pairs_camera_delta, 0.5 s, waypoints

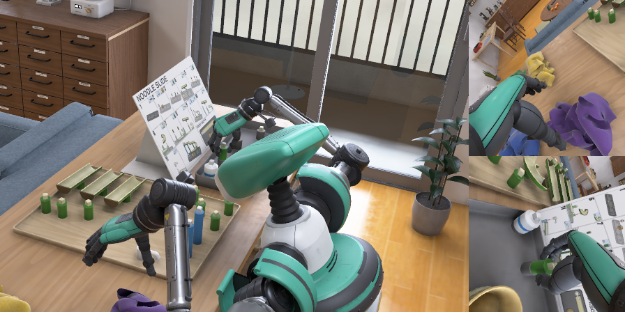R -38 -18 1946, -20 74 64, -89 14 -43, 25, tips 15 23 124, 24 64 125, 6 63 126, -10 43 56, -22 42 51. L -216 208 1204, -8 88 47, 94 23 -25, 96, tips 15 12 123, 21 -106 124, 4 -106 125, -13 -107 122, -28 -104 102. Base. Camera 975, 9 -88 -47

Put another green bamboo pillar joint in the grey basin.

R: position x=-2 y=-36 z=-29 grip=+29 thumb thumb_x=+0 thumb_y=-11 thumb_z=+0 index index_x=+0 index_y=+18 index_z=+0 middle middle_x=+0 middle_y=+19 middle_z=+0 ring ring_x=+0 ring_y=-4 ring_z=+7 little little_x=+0 little_y=-2 little_z=+6 | L: position x=+0 y=+0 z=+0 | base forward=+0 left=+0 turn_left=+0.0
